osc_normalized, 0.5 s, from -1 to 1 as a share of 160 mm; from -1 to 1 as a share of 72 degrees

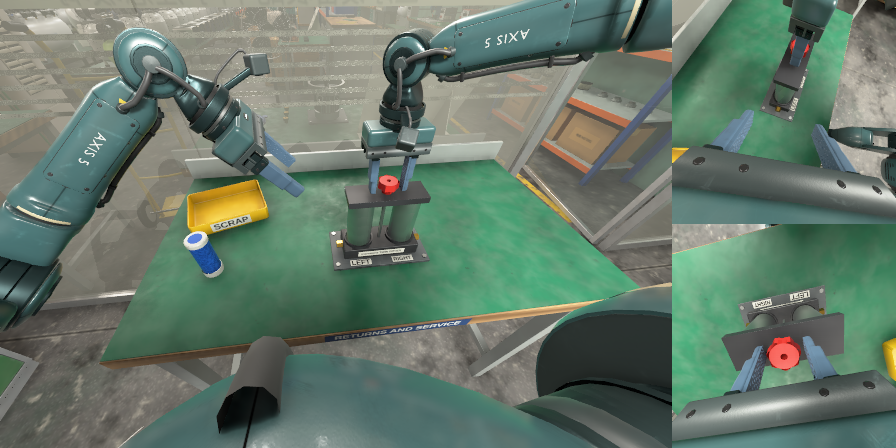R 463 -215 191, -1 0 -100, 10 100 0, 52. L 467 -30 245, 2 -63 -78, -100 -3 -1, 82. Base. Head -14 45. Camera 108 -20 471, 69 -17 -70, -24 -97 0

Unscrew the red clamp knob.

[-0.004, 0.005, -0.007, -0.001, -0.003, -0.822, 0.05, 0.000, 0.000, 0.000, 0.000, 0.000, 0.000, -0.49, 0.000, 0.000, 0.000, 0.000, 0.000]
